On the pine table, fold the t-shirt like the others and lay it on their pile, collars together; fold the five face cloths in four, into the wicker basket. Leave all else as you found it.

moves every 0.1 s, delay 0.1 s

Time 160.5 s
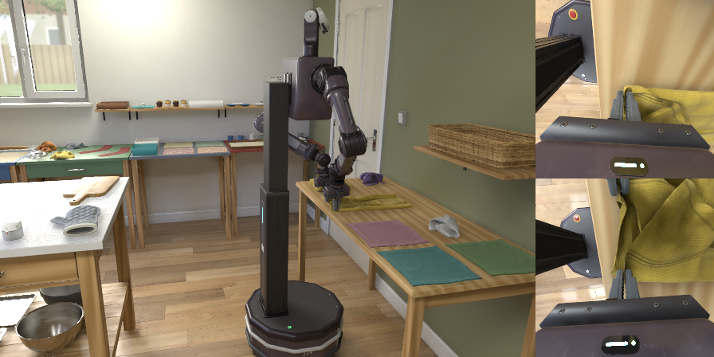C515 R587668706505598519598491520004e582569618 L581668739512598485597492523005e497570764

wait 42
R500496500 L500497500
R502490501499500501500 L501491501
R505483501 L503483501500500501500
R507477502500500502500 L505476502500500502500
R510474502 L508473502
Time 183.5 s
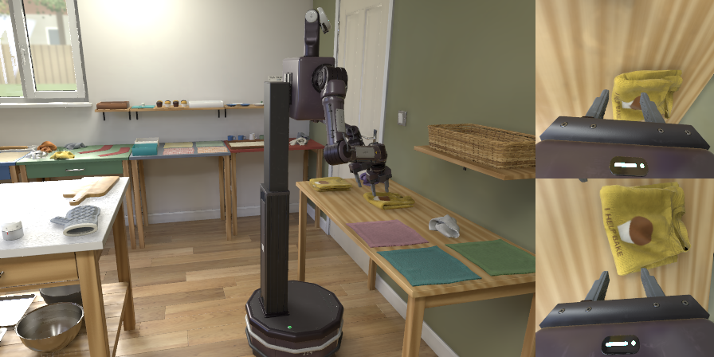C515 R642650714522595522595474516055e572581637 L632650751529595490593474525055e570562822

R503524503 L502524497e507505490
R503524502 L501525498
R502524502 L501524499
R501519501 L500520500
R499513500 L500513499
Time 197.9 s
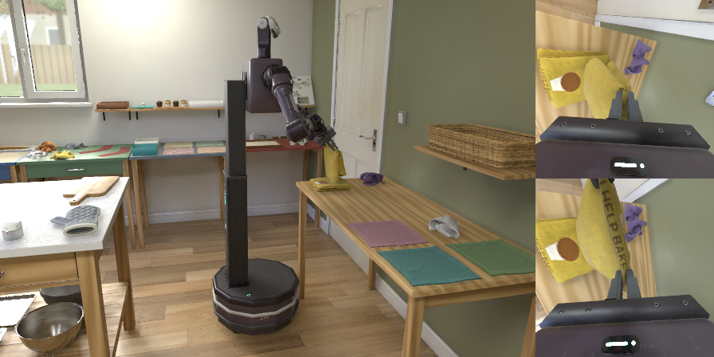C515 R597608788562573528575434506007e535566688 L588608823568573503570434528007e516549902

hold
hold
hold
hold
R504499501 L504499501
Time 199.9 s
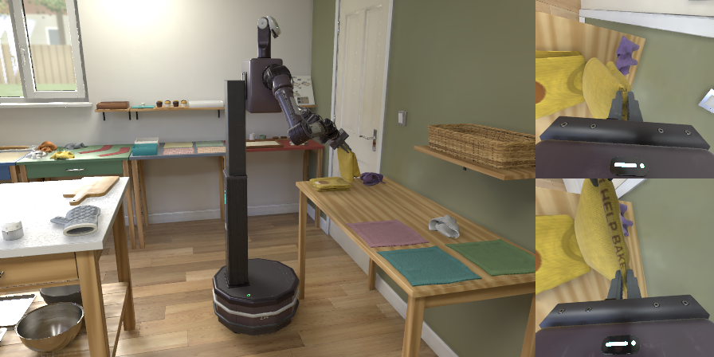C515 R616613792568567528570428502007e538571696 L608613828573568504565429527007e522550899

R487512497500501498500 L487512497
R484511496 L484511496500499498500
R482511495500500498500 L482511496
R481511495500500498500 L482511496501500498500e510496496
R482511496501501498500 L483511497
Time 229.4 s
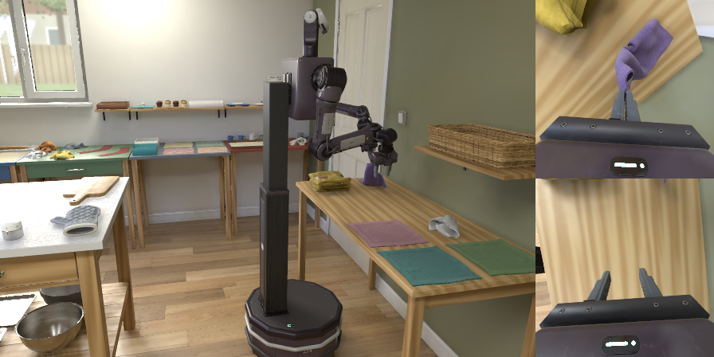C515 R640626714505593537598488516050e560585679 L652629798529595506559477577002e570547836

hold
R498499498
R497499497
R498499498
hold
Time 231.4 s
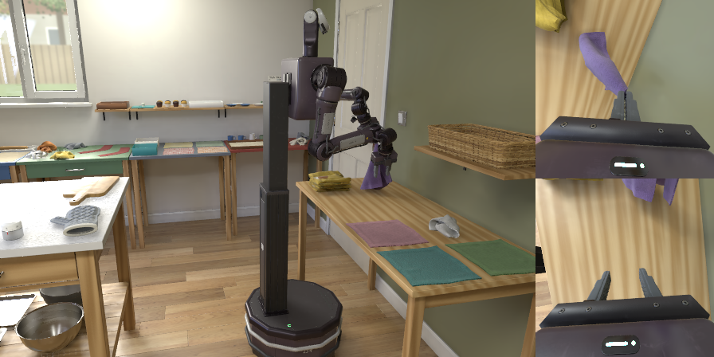C515 R640626713505593537598488516050e560585678 L650596780551586511576450540002e578537837

L493465482508510496500e528446493
L493467485507509496500e522443492
Re502500501 L494474489506507497500e515455491
L495481492504505498500e510469492
L497490495502502499500
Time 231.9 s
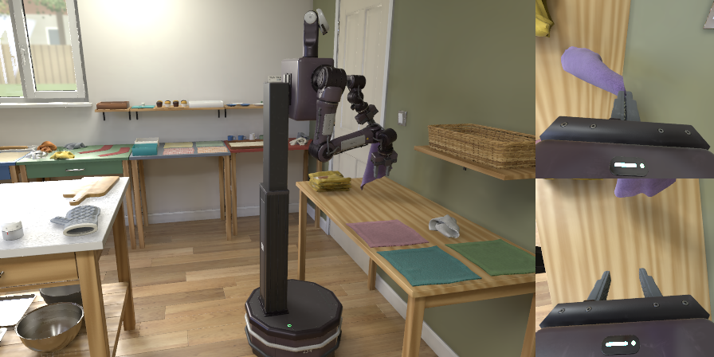C515 R640626713505593537598488516050e561586677 L646579772559580513577440519002e591511833

hold
hold
hold
hold
hold
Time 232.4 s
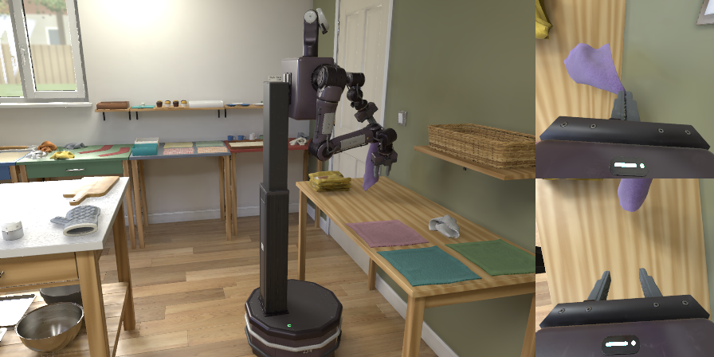C515 R640626713505593537598488516050e561585678 L646576771560579513577439517002e592507832

hold
hold
hold
hold
hold
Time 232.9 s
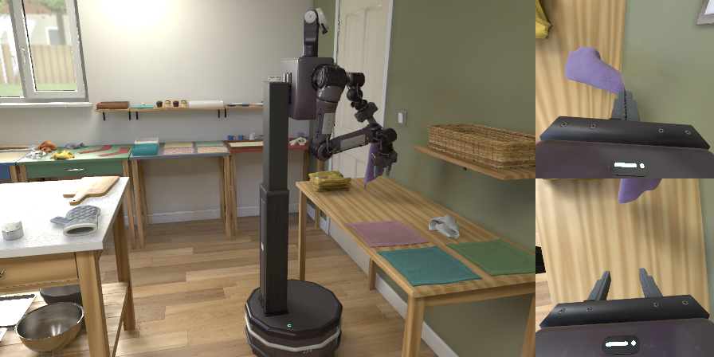C515 R640626713505593537598488516050e561585678 L646576771560579513577439517002e592507832

hold
hold
hold
hold
hold
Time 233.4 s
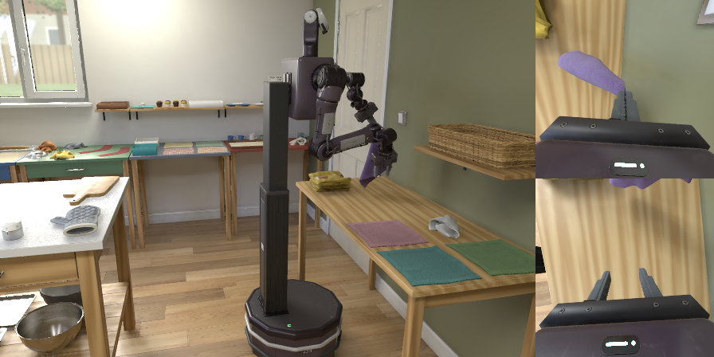C515 R640626713505593537598488516050e561585678 L646576771560579513577439517002e592507832

hold
hold
hold
hold
hold
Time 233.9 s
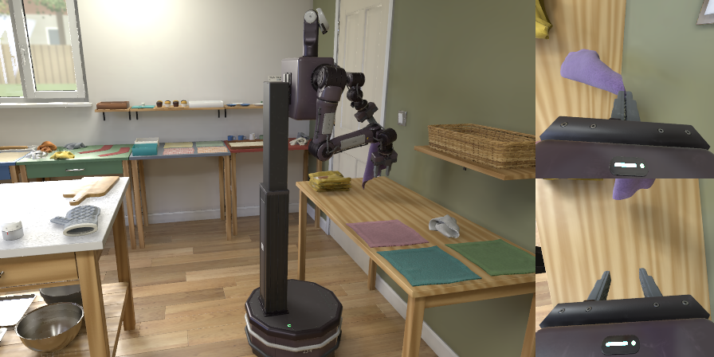C515 R640626713505593537598488516050e561585678 L646576771560579513577439517002e592507832

hold
hold
hold
hold
hold
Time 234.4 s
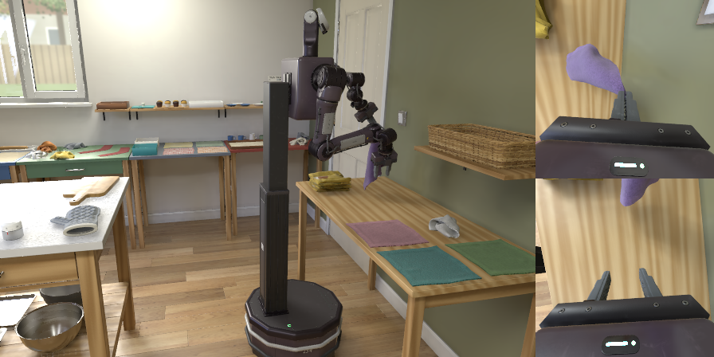C515 R640626713505593537598488516050e561585678 L646576771560579513577439517002e592507832

hold
hold
hold
hold
hold
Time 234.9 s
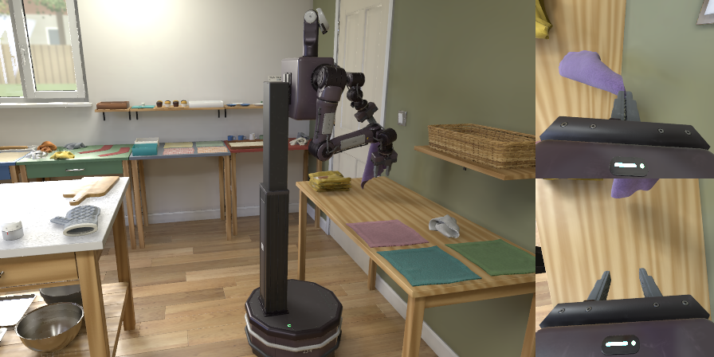C515 R640626713505593537598488516050e561585678 L646576771560579513577439517002e592507832

hold
hold
hold
hold
hold
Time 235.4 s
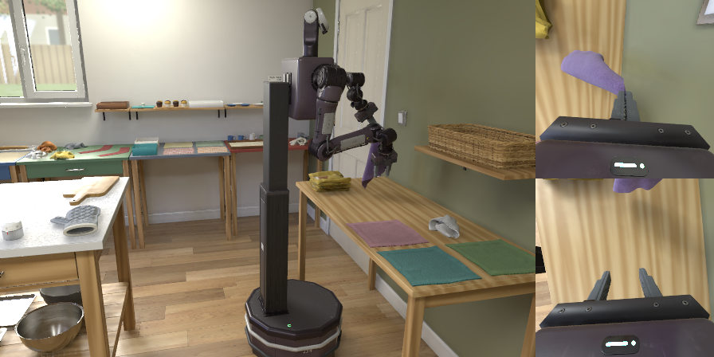C515 R640626713505593537598488516050e561585678 L646576771560579513577439517002e592507832

hold
hold
hold
hold
hold
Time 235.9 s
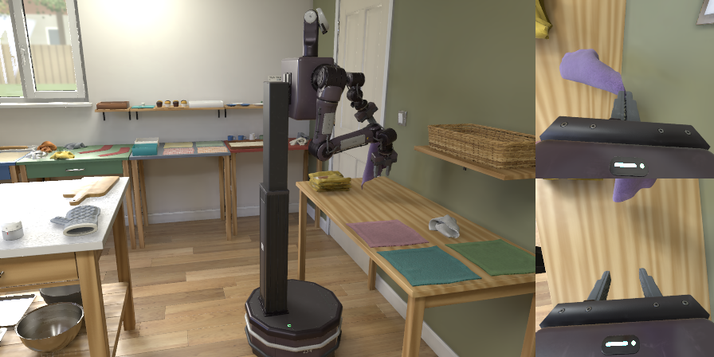C515 R640626713505593537598488516050e561585678 L646576771560579513577439517002e592507832

hold
hold
hold
hold
hold
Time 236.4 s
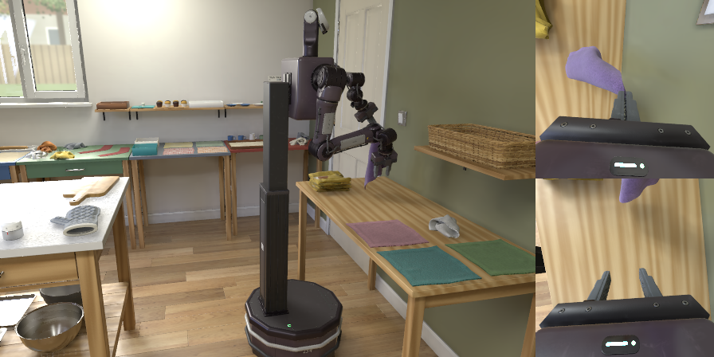C515 R640626713505593537598488516050e561585678 L646576771560579513577439517002e592507832

hold
hold
hold
hold
hold
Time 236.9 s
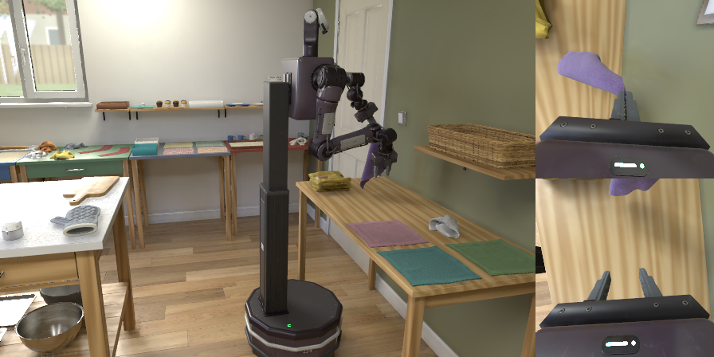C515 R640626713505593537598488516050e561585678 L646576771560579513577439517002e592507832

hold
hold
hold
hold
hold
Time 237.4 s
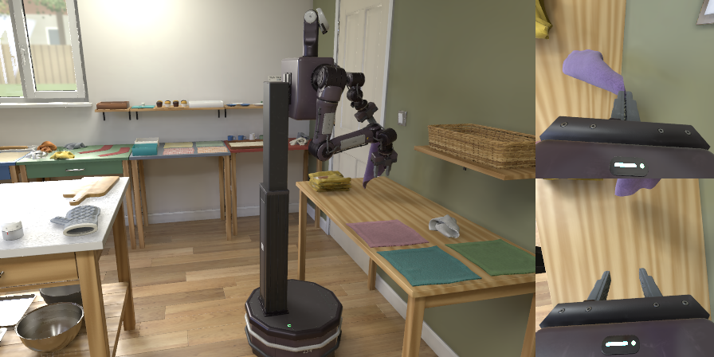C515 R640626713505593537598488516050e561585678 L646576771560579513577439517002e592507832

hold
hold
hold
hold
hold
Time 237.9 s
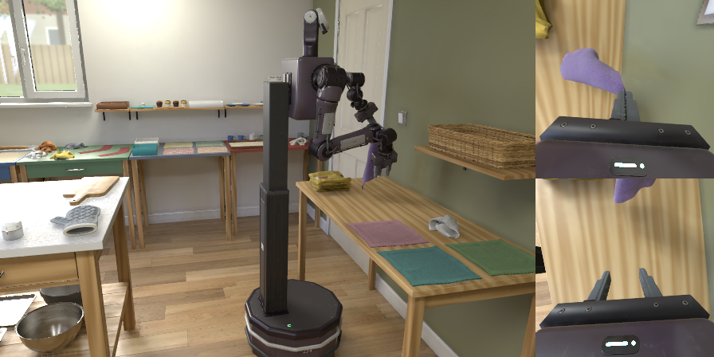C515 R640626713505593537598488516050e561585678 L646576771560579513577439517002e592507832

hold
hold
hold
hold
hold
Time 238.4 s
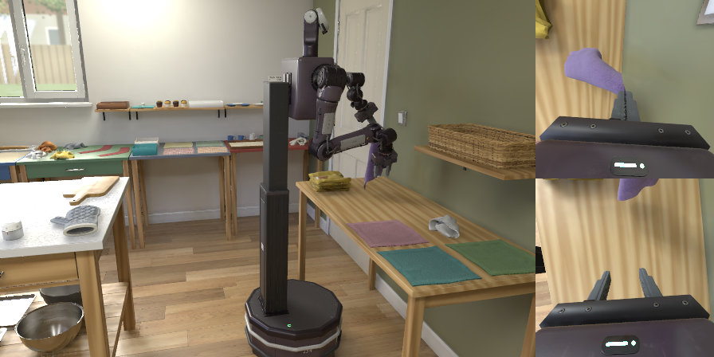C515 R640626713505593537598488516050e561585678 L646576771560579513577439517002e592507832

hold
hold
hold
hold
hold
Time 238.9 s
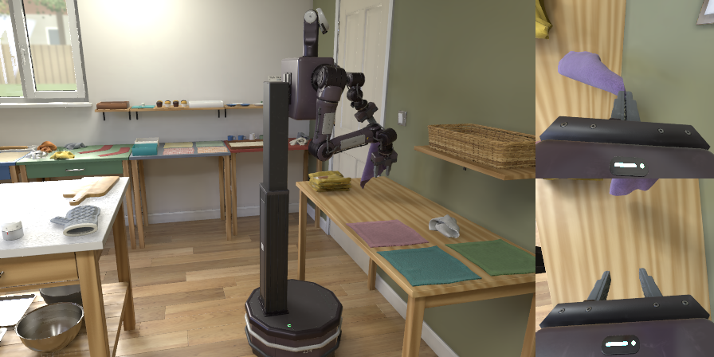C515 R640626713505593537598488516050e561585678 L646576771560579513577439517002e592507832

hold
hold
hold
hold
hold
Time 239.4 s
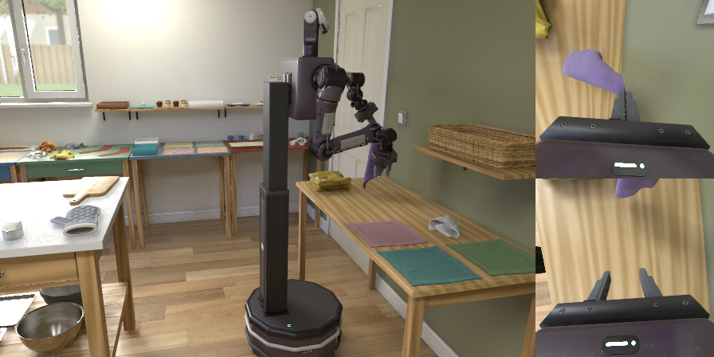C515 R640626713505593537598488516050e561585678 L646576771560579513577439517002e592507832

hold
hold
hold
hold
hold
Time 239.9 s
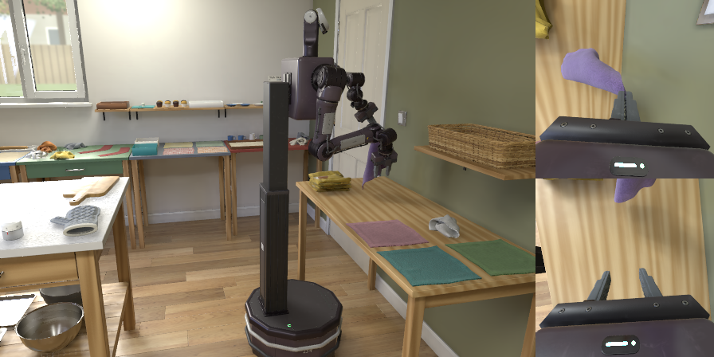C515 R640626713505593537598488516050e561585678 L646576771560579513577439517002e592507832

hold
hold
hold
hold
hold
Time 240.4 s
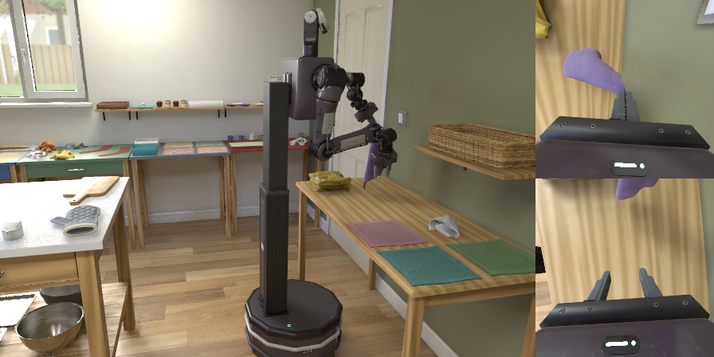C515 R640626713505593537598488516050e561585678 L646576771560579513577439517002e592507832

hold
hold
hold
hold
hold
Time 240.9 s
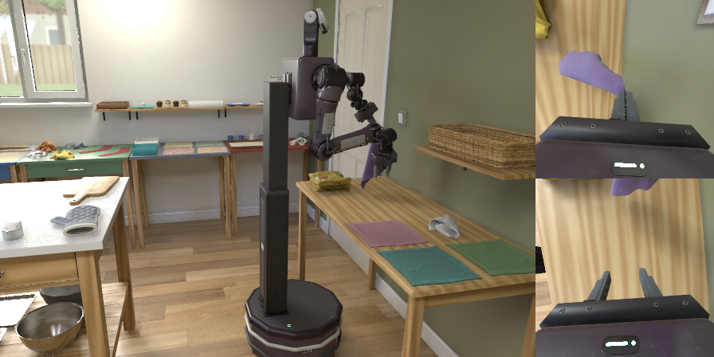C515 R640626713505593537598488516050e561585678 L646576771560579513577439517002e592507832

hold
hold
hold
hold
hold
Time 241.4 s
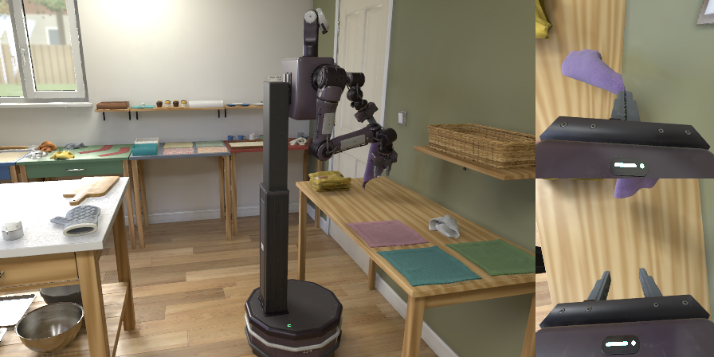C515 R640626713505593537598488516050e561585678 L646576771560579513577439517002e592507832

hold
hold
hold
hold
hold
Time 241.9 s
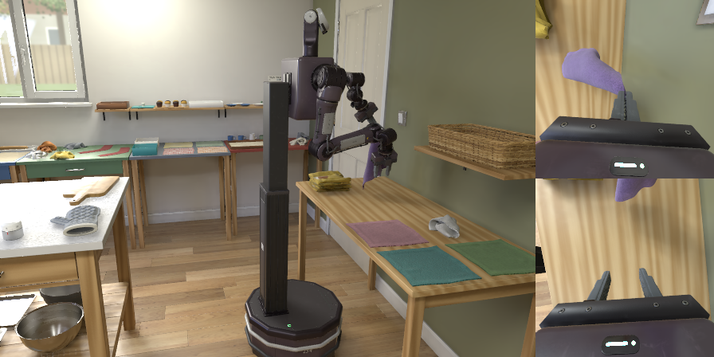C515 R640626713505593537598488516050e561585678 L646576771560579513577439517002e592507832

hold
hold
hold
hold
hold
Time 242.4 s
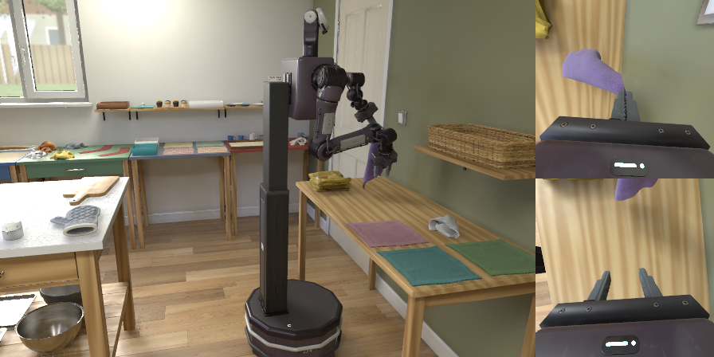C515 R640626713505593537598488516050e561585678 L646576771560579513577439517002e592507832

hold
hold
hold
hold
hold
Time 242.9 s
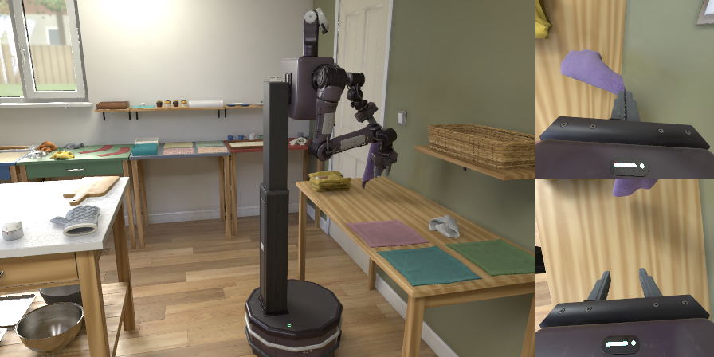C515 R640626713505593537598488516050e561585678 L646576771560579513577439517002e592507832

hold
hold
hold
hold
hold
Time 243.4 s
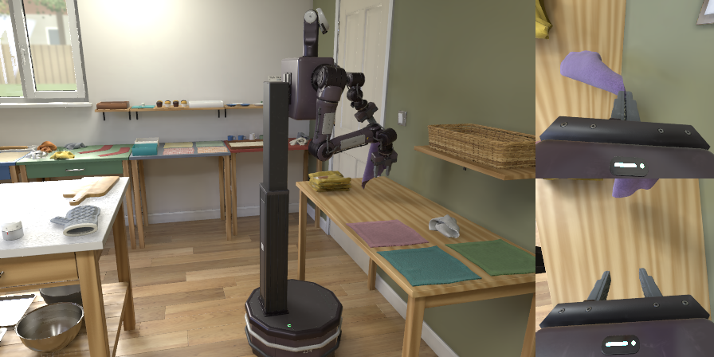C515 R640626713505593537598488516050e561585678 L646576771560579513577439517002e592507832

hold
hold
hold
hold
hold
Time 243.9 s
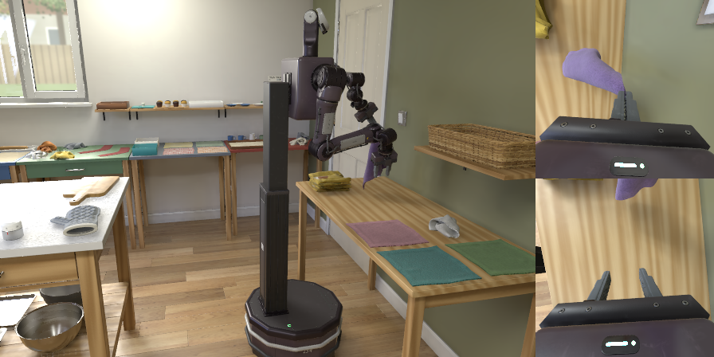C515 R640626713505593537598488516050e561585678 L646576771560579513577439517002e592507832

hold
hold
hold
hold
hold
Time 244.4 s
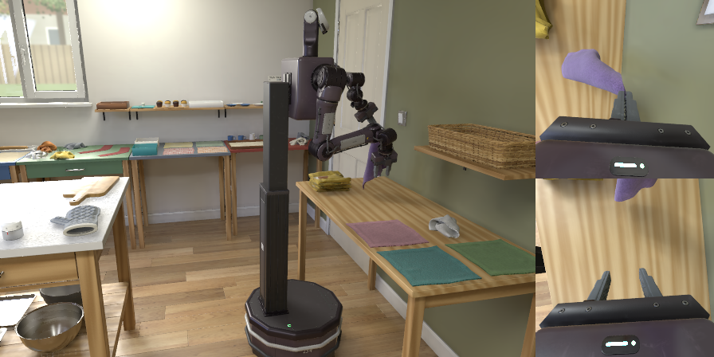C515 R640626713505593537598488516050e561585678 L646576771560579513577439517002e592507832

hold
hold
hold
hold
hold
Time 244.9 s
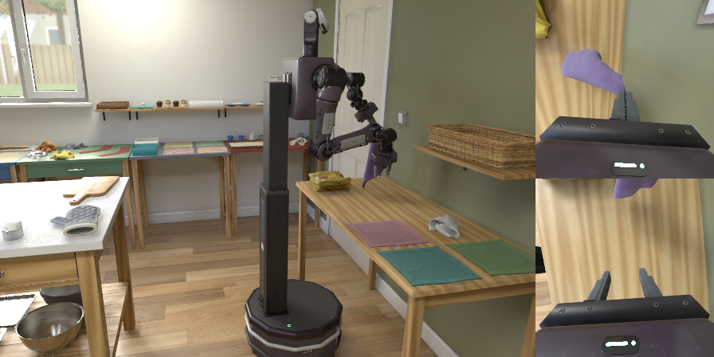C515 R640626713505593537598488516050e561585678 L646576771560579513577439517002e592507832

hold
hold
hold
hold
hold
hold
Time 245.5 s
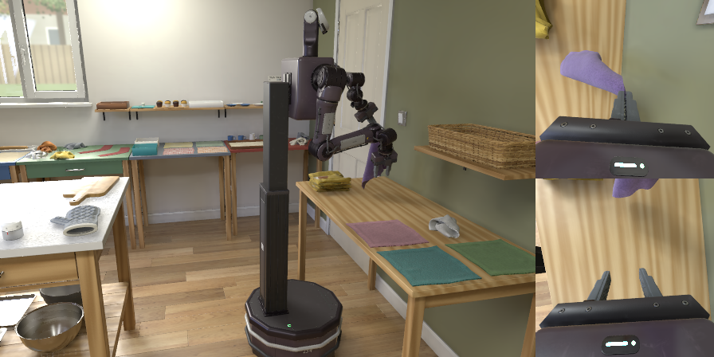C515 R640626713505593537598488516050e561585678 L646576771560579513577439517002e592507832

hold
hold
hold
hold
hold
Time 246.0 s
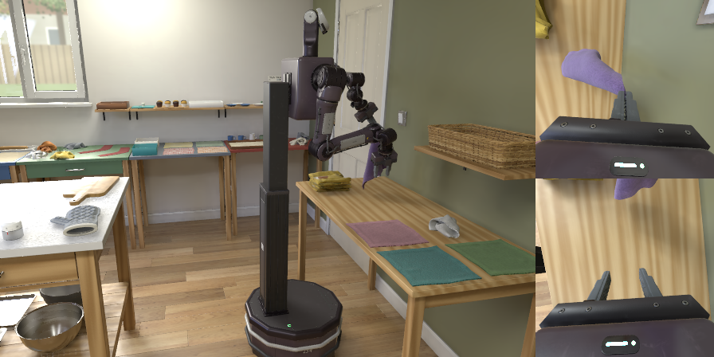C515 R640626713505593537598488516050e561585678 L646576771560579513577439517002e592507832

hold
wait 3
R499500498499500499500
R500502495497499498500
R502505491495499498500e499500498
R504506488493499497500e498500497
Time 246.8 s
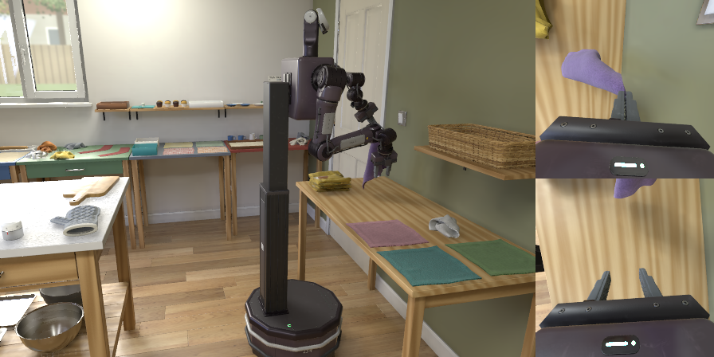C515 R640626713506593535598487517050e560585677 L646576771560579513577439517002e592507832

R505507485492499496500e496500494
R507507484490498494500e495500493
R510507484489498492500e494500491
R513506485489497490500e493500490
R515505488490496488500e491500488
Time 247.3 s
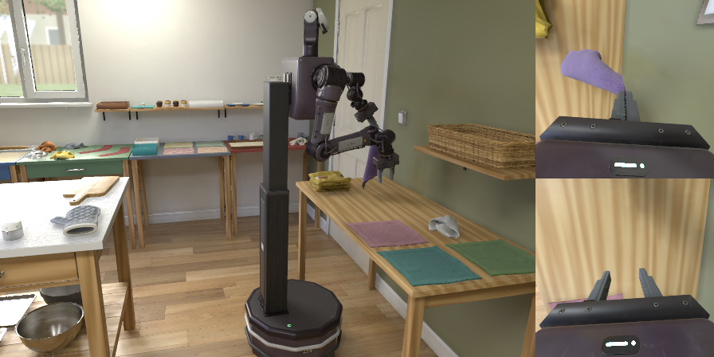C515 R644630705514597519596482523050e557585673 L646576771560579513577439517002e592507832

R517503493491496485500e490499487
R517500501494495483500e489498487 L499498499
R516498509497493482500e488498485
R513496517501492482500e488497484
R509494524506494482500e488495482
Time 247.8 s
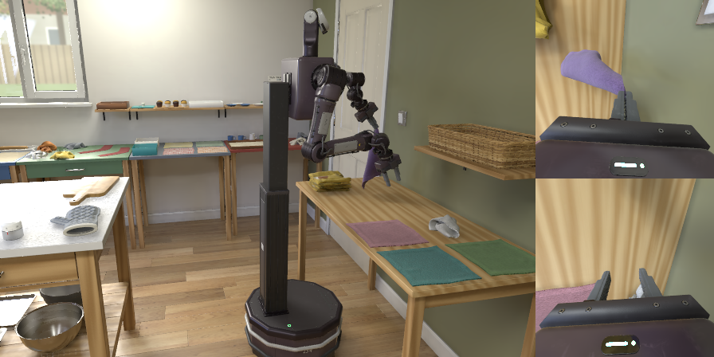C515 R654632703539592508585461535050e551585665 L646576771560579513577439517002e592507832

R503494525512498485500e488495480
R497495521516502489500e490495479
R494496515519506494500e492494479
R492497510520508498500e495494479
R490498507521508501500e496494480
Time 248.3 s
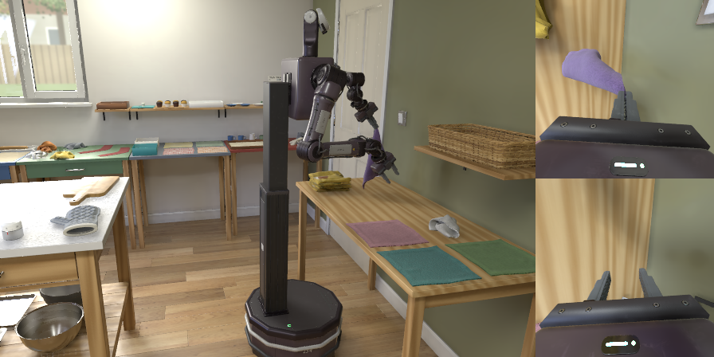C515 R655630715560576526572435523050e545582653 L646576771560579513577439517002e592506832

R488499507521508504500e497494480
R486498507521508506500e499494481
R483499507521507507500e499493481
R481499508521506509500e499493482
R479499508520505511500e500493483
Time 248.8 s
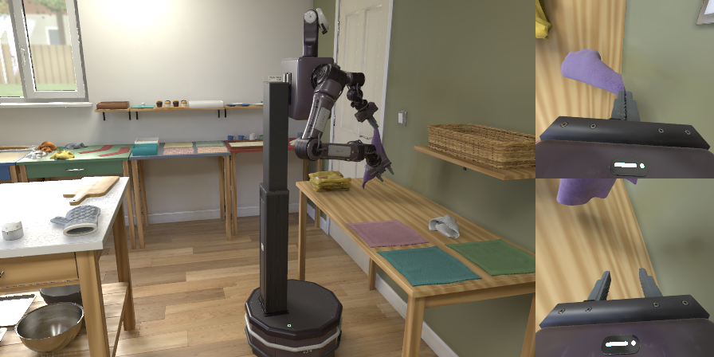C515 R648629719560567545578439487050e543578642 L646576771560579513577439517002e592507832

R478499507518504512500e501493484
R476499506517503513500e501493485
R477499506516503513500e501493486
R477499505514502513500e502494488
R478499504512502513500e502494489
